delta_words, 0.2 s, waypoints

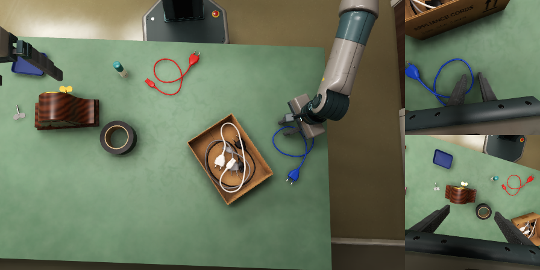R -397 552 213, 0 100 0, 100 0 8, 128. L 298 892 156, -13 99 -5, -38 0 92, 32. Camera 906, 0 99 14, 100 0 0

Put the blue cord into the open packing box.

R right 0 L down 1 away 1 cw 1
